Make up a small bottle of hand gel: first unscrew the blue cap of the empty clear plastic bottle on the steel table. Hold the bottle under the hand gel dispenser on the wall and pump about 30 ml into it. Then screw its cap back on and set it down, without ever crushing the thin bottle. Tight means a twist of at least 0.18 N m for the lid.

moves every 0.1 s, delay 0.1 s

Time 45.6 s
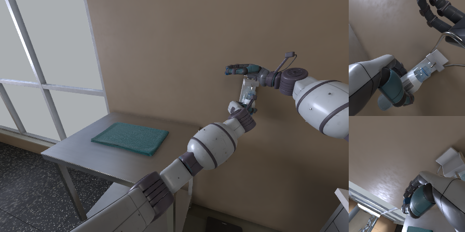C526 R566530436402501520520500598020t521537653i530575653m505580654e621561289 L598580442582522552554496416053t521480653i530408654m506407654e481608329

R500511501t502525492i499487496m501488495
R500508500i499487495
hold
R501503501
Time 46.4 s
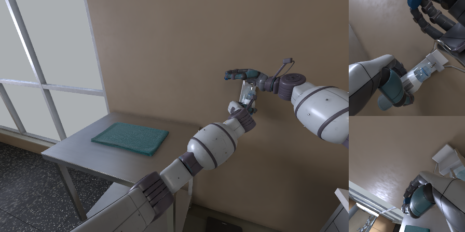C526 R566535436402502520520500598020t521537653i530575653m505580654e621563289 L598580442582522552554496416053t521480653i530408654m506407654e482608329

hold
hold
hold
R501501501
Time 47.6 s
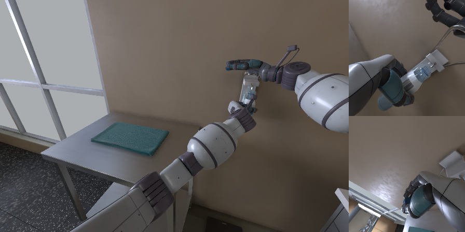C526 R566523436402500519519500598020t521537653i530575653m505580654e620556290 L598579442582522552554496416053t521480653i530408654m506407654e481608329

R500507500i499493498
R500516500
R500522500t501518495i499492498
R501522501
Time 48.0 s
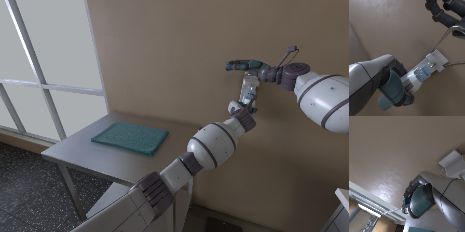C526 R566525436402500519519500598021t521537653i530575653m506580654e621558290 L598579442582522552554496416053t521480653i530408654m506407654e482608329

R501520501t501521494i499490497m500490496
R500515501t502524493i499488496m500489496
R500511500t502525492i499487495m501488495
R500508500m501488495e499504499
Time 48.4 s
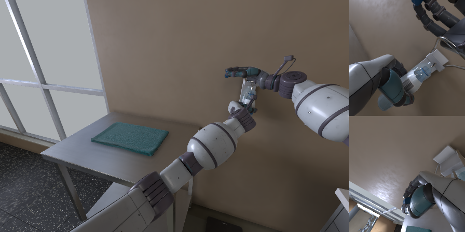C526 R566533436402501520520500598020t522537653i530575654m506580654e621562289 L598579442582522552554496416053t521480653i530408654m506407654e481608329

R501505501e499501500
hold
hold
hold
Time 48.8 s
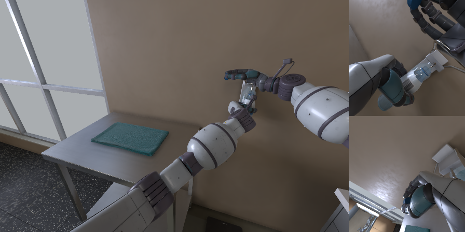C526 R566535436402502520520500598019t522537653i530575653m506580654e621563289 L598580442582522552554496416053t521480653i530408654m506407654e482608329

hold
hold
hold
hold
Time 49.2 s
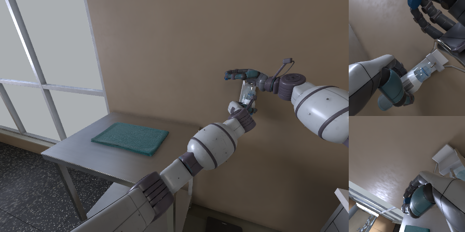C526 R566535436402502520520500598019t522537653i530575653m506580654e621562289 L598580442582522552554496416053t521480653i530408654m506407654e482608329

hold
hold
hold
hold
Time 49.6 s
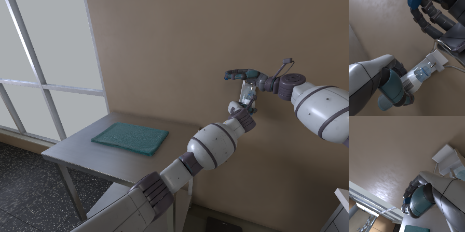C526 R566535436402502520520500598019t522537653i530575653m506580654e621562289 L598580442582522552554496416053t521480653i530408654m506407654e482608329

hold
R501501501
R501493501
R501483501
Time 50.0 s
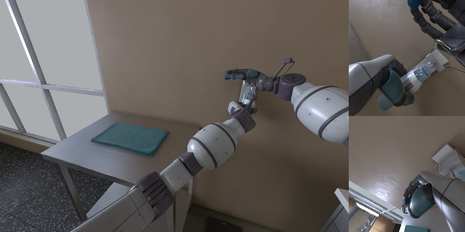C526 R566535436402502520520500598019t522537653i530575653m506580654e621562289 L598580442582522552554496416053t521480653i530408654m506407654e482608329

R500478501
R500478500
R500482500
R500487500t502518494i499492497m501490496
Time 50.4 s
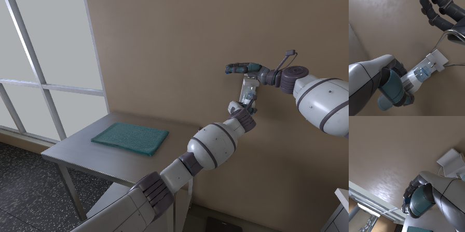C526 R566527436402501519519500598019t522537653i530575653m506580654e620558290 L598580442582522552554496416053t521480653i530408654m506407654e482608329

R500492500t502517495i499493498
R500494500t501516495
R500493500m501491497
R500490500
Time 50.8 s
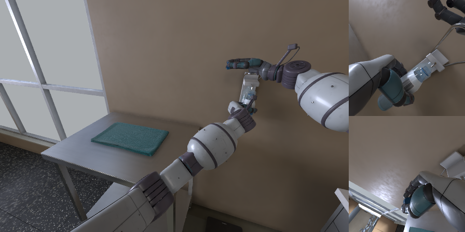C527 R566522436402500519519500598020t522537653i530576654m506580654e620556290 L598580442582522552554496416053t521480653i530408654m506407654e481608329

R500492500
hold
R500501500
Lt503481497m500506499
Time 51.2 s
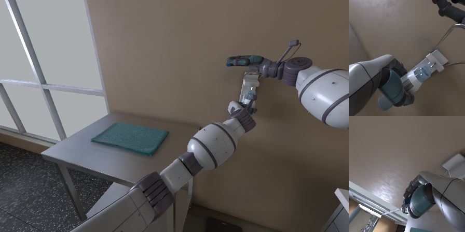C526 R566519436402500519519500598020t522537652i530576654m506580654e620555291 L598580442582522552554496416053t521480653i530408654m506407654e482608329

hold
hold
R497495493499500495500e509485494 L498506495
R494490485498500488500 L495513489
